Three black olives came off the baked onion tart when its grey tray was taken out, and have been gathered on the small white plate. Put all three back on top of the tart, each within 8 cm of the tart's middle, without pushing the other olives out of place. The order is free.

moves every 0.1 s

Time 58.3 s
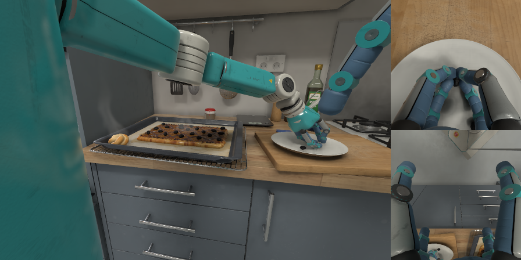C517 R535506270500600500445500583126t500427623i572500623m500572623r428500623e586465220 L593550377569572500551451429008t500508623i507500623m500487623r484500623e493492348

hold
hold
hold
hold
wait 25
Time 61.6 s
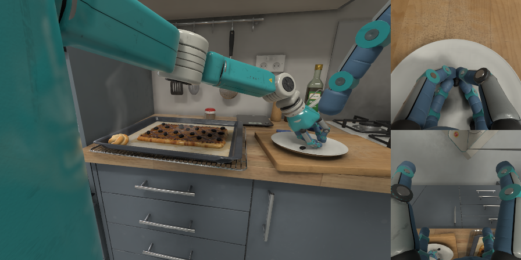C517 R535506270500600500445500583126t500427623i572500623m500572623r428500623e586465220 L593549377569572500551451429008t500508623i507500623m500487623r484500623e492492348

L499492499
L499490499
L499486500
L495480501
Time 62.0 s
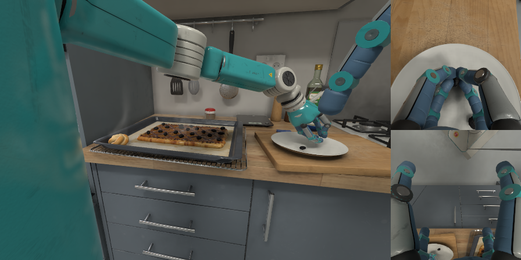C517 R535506270500600500445500583126t500427623i572500623m500572623r428500623e586465220 L593545377569572500551451429008t500508623i507500623m500487623r484500623e491490349

L492478501
L493485501
hold
hold
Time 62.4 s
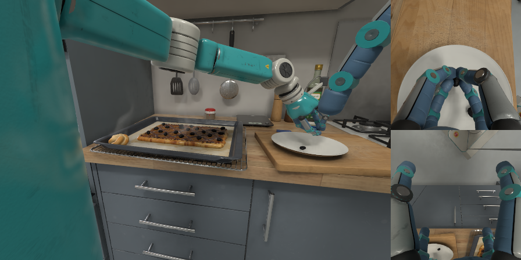C517 R535506270500600500445500583126t500427623i572500623m500572623r428500623e586465220 L591540378569572500551451429008t500508623i507500623m500487623r484500623e488486351

L500498499
hold
hold
hold
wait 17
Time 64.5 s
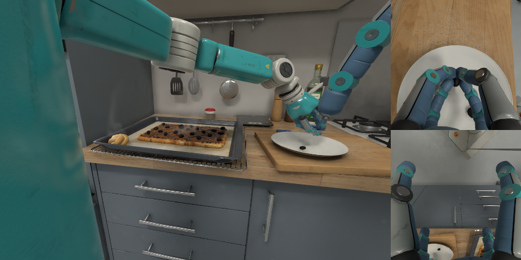C517 R535506270500600500445500583126t500427623i572500623m500572623r428500623e586465220 L591540378569572500551451429008t500508623i507500623m500487623r484500623e488486351

L491495502500496501500
L482492505500491502500e483481510
L469489508500487503500e473470513
Re500500500 L459489511500484504500e467467513
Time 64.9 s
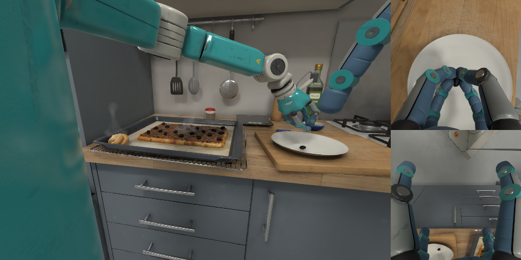C517 R535505270500600500445500583126t500427623i572500623m500572623r428500623e586465220 L582536381566574509562453437008t500508623i507500623m500487623r484500623e481478355

L453488513499483504500
L451491513499483504500
L451492514499483503500
L451493514498484503500
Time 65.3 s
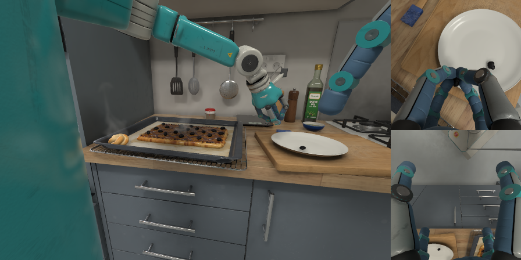C517 R535506270500600500445500583126t500427623i572500623m500572623r428500623e586465220 L561533387558578524577456455008t500508623i507500623m500487623r484500623e466467358

L450495514498485503500
L450496514498485503500
L450497514498485503500
L451498514498486503500
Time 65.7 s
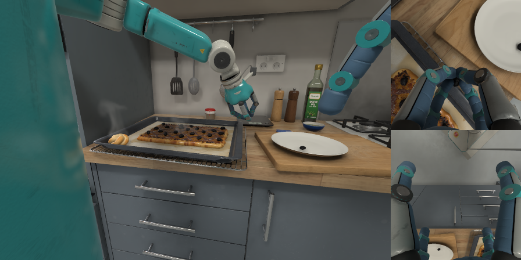C517 R535506270500600500445500583126t500427623i572500623m500572623r428500623e586465220 L539532394549581533587458474008t500508623i507500623m500487623r484500623e450462358

L451499514498486503500
L450500514498486503500
L450501514497486503500
L451502514497486503500
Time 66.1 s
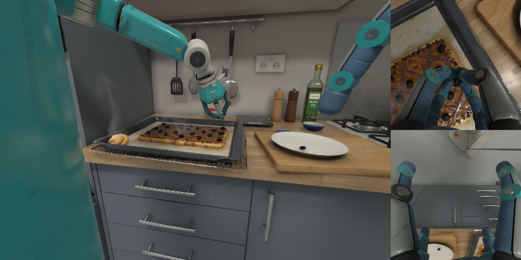C517 R535506270500600500445500583126t500427623i572500623m500572623r428500623e586465220 L518533400537584539592462494008t500508623i507500623m500487623r484500623e436460356

L451503515497485502500
L451505515497484502500
L452507514497484502500
L454508513497484502500
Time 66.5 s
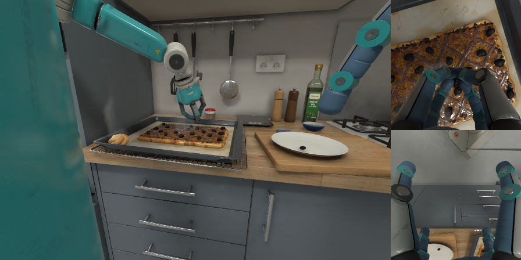C517 R535506270500600500445500583126t500427623i572500623m500572623r428500623e586465220 L497535406525587543592465518008t500508623i507500623m500487623r484500623e426459353

L460508511497484502500
L468508509497486502500
L477506507497490501500
L486504505498493501500
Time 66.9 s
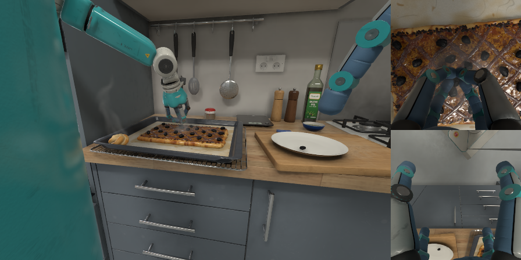C517 R535506270500600500445500583126t500427623i572500623m500572623r428500623e586465220 L484539410515589543588468536008t500508623i507500623m500487623r484500623e422459351

L493501502
L498500500500499500500
hold
hold
L500498499
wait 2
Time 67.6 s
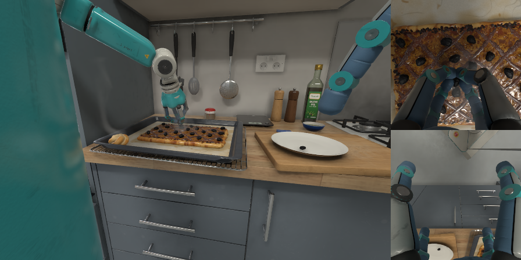C517 R535506270500600500445500583126t500427623i572500623m500572623r428500623e586465220 L483539410514589543587468538008t500508623i507500623m500487623r484500623e422459351

hold
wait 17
L500506500
L500512500
L499514500e507501503
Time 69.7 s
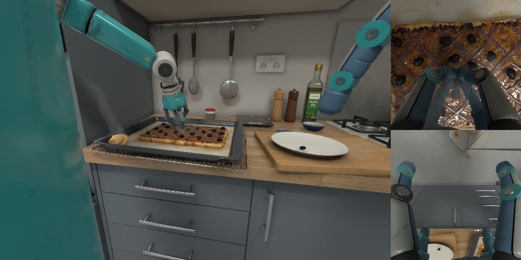C517 R535506270500600500445500583126t500427623i572500623m500572623r428500623e586465220 L483542411514589543587468537008t500508623i507500623m500487623r484500623e423460352

L499511500
L500507499
L499506499i498500499
Lt500503500i502500500m500499500r500500499
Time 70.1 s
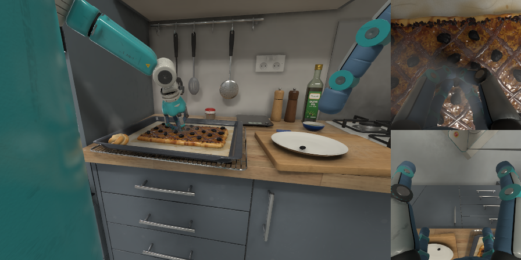C517 R535506270500600500445500583126t500427623i572500623m500572623r428500623e586465220 L483546410514589543587468537008t500508623i507500623m500487623r484500623e425460353

Lt500511500i511500500m500494500r496500500
Lt500515500i515500500m500490500r493500500
Li514500500m500490500r492500501
Lm500491501r495500501
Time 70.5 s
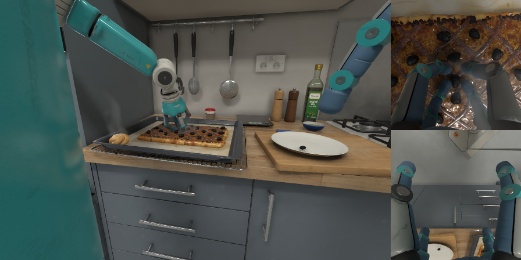C517 R535506270500600500445500583126t500427623i572500623m500572623r428500623e586465220 L483547411514589543587468537027t500521623i519500623m500481622r479500622e425460353

Lm500492502
Lm500493502r498500501
Lm500493502r498500501
Lm500493502r497500500
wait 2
Lm500493503r498500501
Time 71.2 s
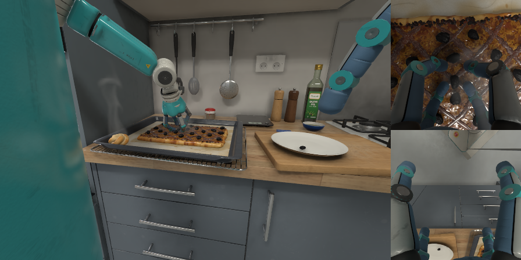C517 R535506270500600500445500583126t500427623i572500623m500572623r428500623e586465220 L483546411514589543587468537033t500523623i524500623m500477622r476500623e425460353

L499497499
L500491499501502500500
L504483498502505499500t500504500i504500500m500490502r496500500
L511475495503508498500m500496500r497500500
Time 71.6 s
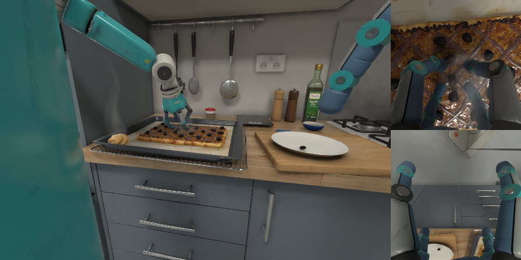C517 R535506270500600500445500583126t500427623i572500623m500572623r428500623e586465220 L485542410517588544588467532043t500525623i525500623m500469625r473500623e423459352

L520472490504510498500m500501498
L532473486504512498500m500504498
L540478484504512498500
L545484482504511498500
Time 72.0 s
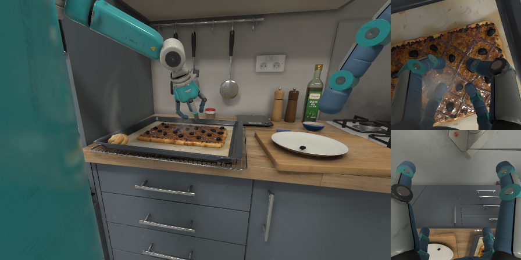C517 R535506270500600500445500583126t500427623i572500623m500572623r428500623e586465220 L499532404527585545592463515042t500527623i527500623m500472623r472500623e423458351

L546488481504510498500
L546492480503509498500
L547495481503509498500
L547498481503509498500e533502509
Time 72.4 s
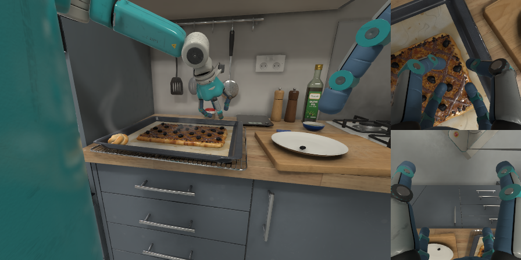C517 R535506270501600500445500583126t500427623i572500623m500572623r428500623e586465220 L520529396536582545592460500042t500527623i527500623m500472623r472500623e434459355

L547500481503508498500e534503508
L546501481502508498500e533503506
L546503481502508497500
L547503481502508497500
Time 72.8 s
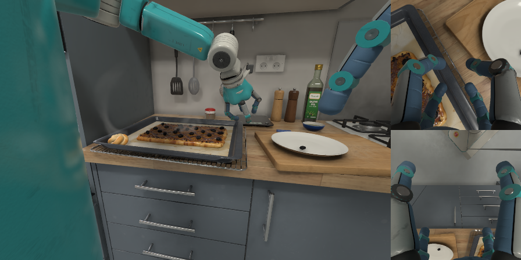C517 R535506270500600500445500583126t500427623i572500623m500572623r428500623e586465220 L541531388544579543589457488042t500527623i527500623m500472623r472500623e449460358

L546505481502508498500
L546506481503508497500
L546507481503509497500
L546509481502509497500
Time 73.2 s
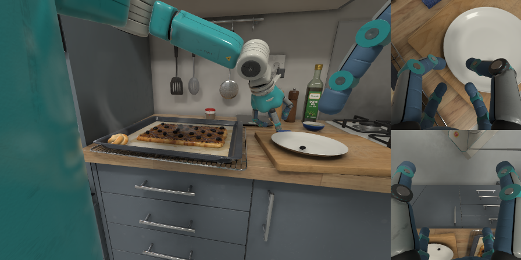C517 R535506270500600500445500583126t500427623i572500623m500572623r428500623e586465220 L561534380552576539586455475042t500527623i527500623m500472623r472500623e464465358

L544510482502509497500e537511494
L538510484502509497500
L531508487502509497500
L521508491502507497500
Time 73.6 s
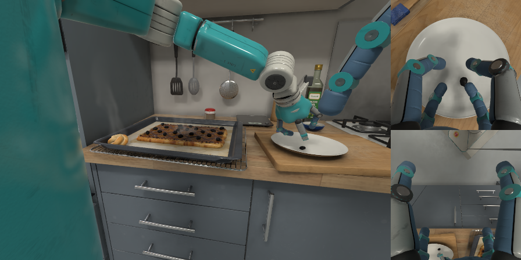C517 R535506270500600500445500583126t500427623i572500623m500572623r428500623e586465220 L577540373559573534580452463042t500527623i527500623m500472623r472500623e478471356

L513504494501504498500
L505501497500502499500
hold
hold
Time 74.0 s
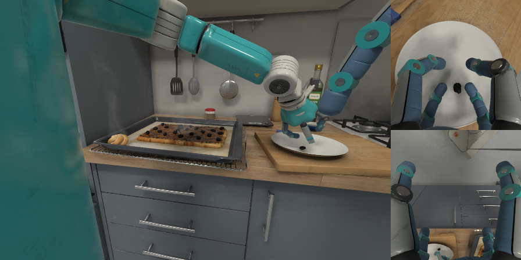C517 R535506270500600500445500583126t500427623i572500623m500572623r428500623e586465220 L580541372561572532578451461042t500527623i527500623m500472623r472500623e480473355

hold
L497508498500498500500i499500500m500501500r502500499
L495516496500496500500t500498499i497500499m500503499r504500498
L496517496t500497500i497500500m500503500r504500500
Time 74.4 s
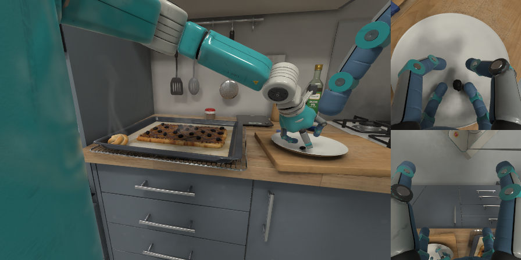C517 R535506270500600500445500583126t500427623i572500623m500572623r428500623e586465220 L579545371560572534579451464040t500526623i526500623m500474623r474500622e481475355

L498511498t500499500i498500500m500502500r502500500
L499507499t500499500i498500500m500502500r502500500
L499504500i499500500m500501500r501500500
L499502500t500499500i498500500m500502500r502500500
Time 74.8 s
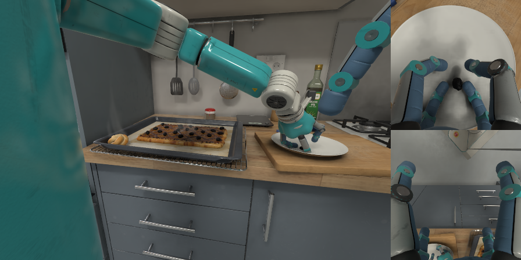C517 R535506270500600500445500583126t500427623i572500623m500572623r428500623e586465220 L578548371560572534579451464035t500525623i524500623m500476622r477500622e481478355

Lt500499500m500501500r501500500
L500501499t500498500m500501500r501500500
Li498500499
Lr501500500
Lt500499500m500501500
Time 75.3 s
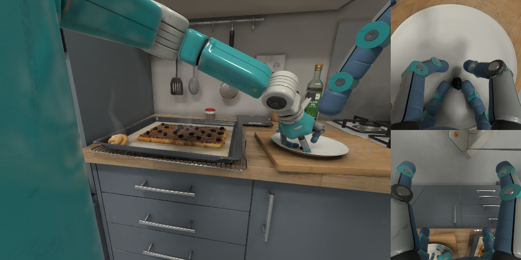C517 R535506270500600500445500583126t500427623i572500623m500572623r428500623e586465220 L578549371560572534579451464031t500523623i522500622m500479622r479500622e481478355

Lt500498500i499500501m500500501r501500501
Lt500496500i498500501m500502501r502500501
L500500498i497500501m500502501r503500501
Lt500496501i496500501m500503501r504500501
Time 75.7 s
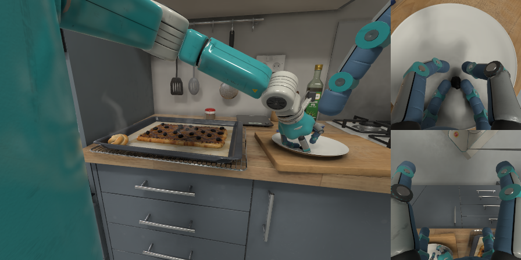C517 R535506270500600500445500583126t500427623i572500623m500572623r428500623e586465220 L578549371560572534579451464025t500520623i520500623m500481622r482500623e481478355

Lt500496501i495500500m500503501r504500501
Lt500496500i494500500m500498501r499500500
Lt500494500i494500500
Lt500495500i494500500
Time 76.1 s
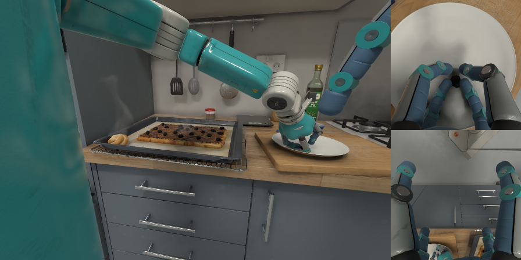C517 R535506270500600500445500583126t500427623i572500623m500572623r428500623e586465220 L579549371560572534579451464019t500515623i515500624m500483623r483500623e481478355

L499499500t500495500i494500499
Lt500495499i494500499
Lt500495500i494500500
Lt500495500i495500500
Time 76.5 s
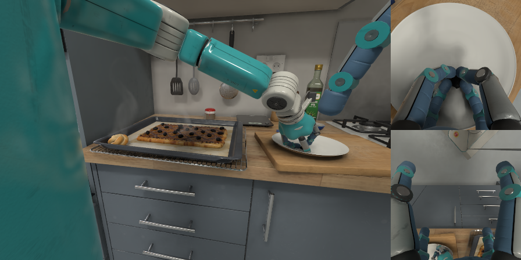C517 R535506270500600500445500583126t500427623i572500623m500572623r428500623e586465220 L578549371560572534579451464013t500508623i508500623m500482623r483500623e481478355

Lt500495500i495500500
Lt500498499i496500498m500502500r502500500
Lt500498498i496500497m500503499r503500499
Lt500497498i494500497m500504499r504500499
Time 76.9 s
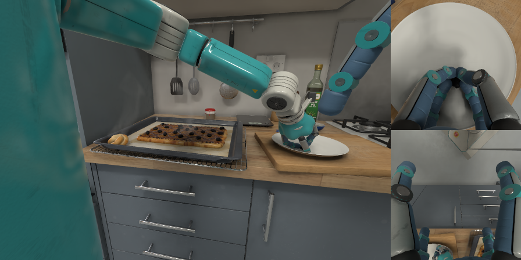C517 R535506270500600500445500583126t500427623i572500623m500572623r428500623e586465220 L578549371560572534579451464011t500507624i507500624m500483623r483500623e481478355

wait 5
Li496500497
hold
Li496500498
hold
Lt500498498
hold
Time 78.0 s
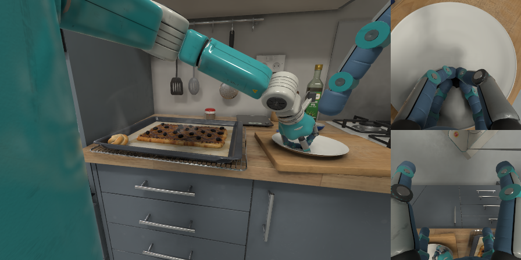C517 R535506270500600500445500583126t500427623i572500623m500572623r428500623e586465220 L578549371560572534579451464010t500507623i507500624m500484623r484500623e481478355

hold
Li496500498
hold
hold
hold
hold
Li497500498
hold
Lt500498499
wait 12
Li497500498
hold
L500497500t500499499
hold
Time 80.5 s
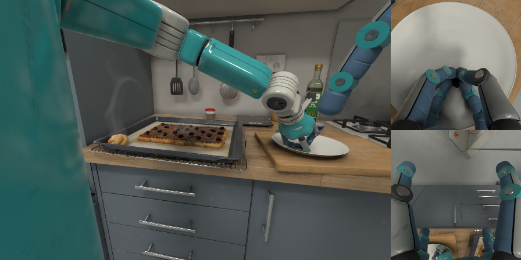C517 R535506270500600500445500583126t500427623i572500623m500572623r428500623e586465220 L578549371560572534579451464010t500507623i507500623m500484623r484500623e481478355

L499496499
L499494499i498500499
L499492499
L499490499
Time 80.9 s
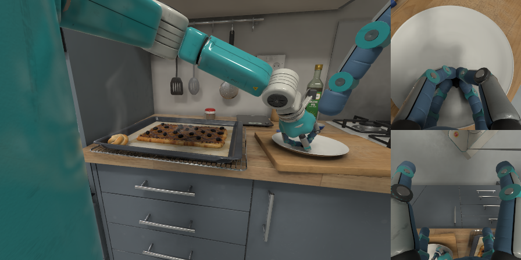C517 R535506270500600500445500583126t500427623i572500623m500572623r428500623e586465220 L579547371560572534579451464011t500508623i507500623m500484623r484500623e481477355

L498487500
L495481501e495486501
L493477502
L495484501
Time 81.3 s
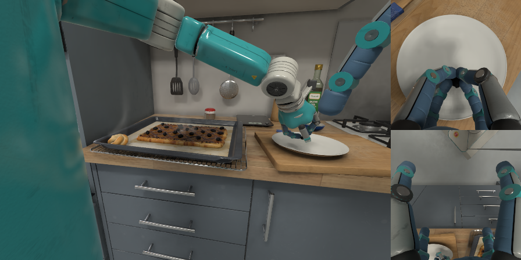C517 R535506270500600500445500583126t500427623i572500623m500572623r428500623e586465220 L577540371560572534579451464011t500508623i507500623m500484623r484500623e479472355

L497494500
L499499500
Li497500499
hold
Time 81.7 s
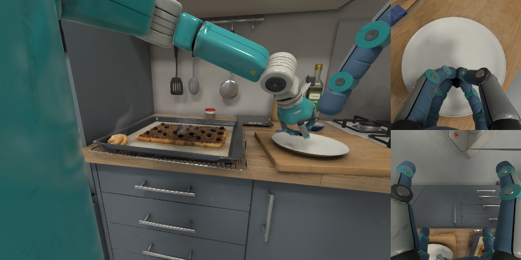C517 R535506270500600500445500583126t500427623i572500623m500572623r428500623e586465220 L577539372560572534579451464011t500508623i507500623m500484623r484500623e478471356

hold
hold
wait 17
L490493503500496501500
L479489508499491502500
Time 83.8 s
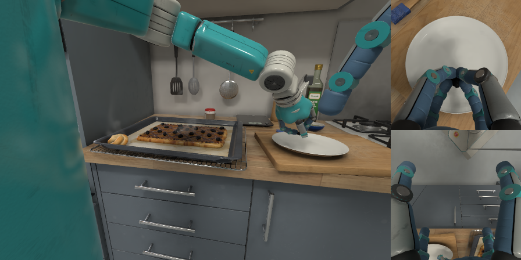C517 R535506270500600500445500583126t500427623i572500623m500572623r428500623e586465220 L574538373558573537581452467011t500508623i507500623m500484623r484500623e477471356

L466485514497487503500t500498499
L455485518496485504500
L450487521497485504500
L450491521497486504500e467487503
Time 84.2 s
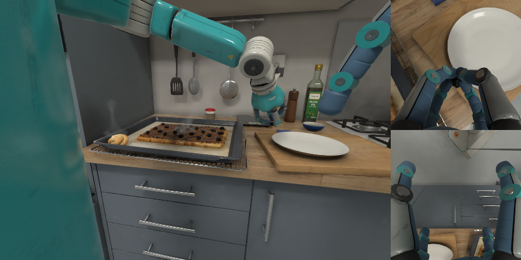C517 R535506270500600500445500583126t500427623i572500623m500572623r428500623e586465220 L555533381545577544589455488011t500508623i507500623m500484623r484500623e465466358

L450494521496486504500e468488501
L450496521496486503500e467491500
L450497522496487503500e467494499
L449499522496487503500e467493497
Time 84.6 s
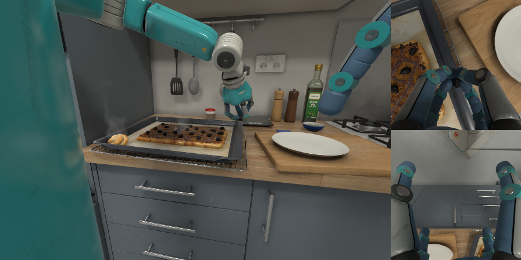C517 R535506270500600500445500583126t500427623i572500623m500572623r428500623e586465220 L533532391532582547591459508011t500508623i507500623m500484623r484500623e451462358

L450501521496487503500
L451503521496487502500
L450505522496486502500
L451508522496485502500
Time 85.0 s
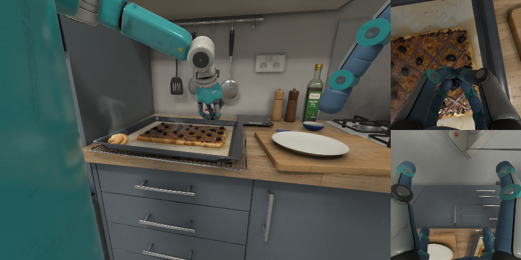C517 R535506270500600500445500583126t500427623i572500623m500572623r428500623e586465220 L511534401520586548588463529011t500508623i507500623m500484623r484500623e438460356

L457509519495486502500
L464510515495487502500
L474509511497490501500
L482507507498493501500
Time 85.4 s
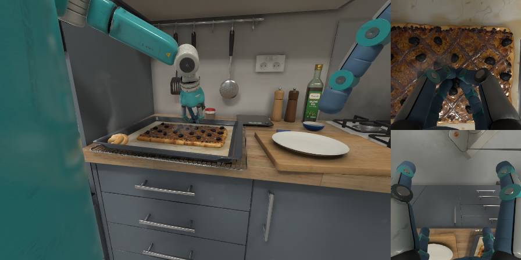C517 R535506270500600500445500583126t500427623i572500623m500572623r428500623e586465220 L497538407510589545583467546011t500508623i507500623m500484623r484500623e432460355

L491503503
hold
L500498500500499500500
L500498500
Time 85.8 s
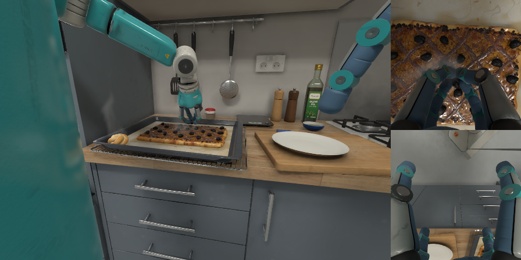C517 R535506270500600500445500583126t500427623i572500623m500572623r428500623e586465220 L496539407508589545582468548011t500508623i507500623m500484623r484500623e432461355

hold
hold
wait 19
L499505500
L499512501
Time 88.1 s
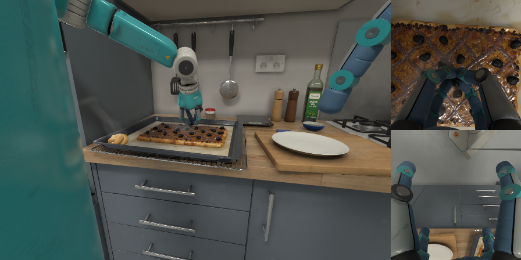C517 R535506270500600500445500583126t500427623i572500623m500572623r428500623e586465220 L496541407508589545582468548011t500508623i507500623m500484623r484500623e432461355

L499514501
L500512500
L499508499
L499505499
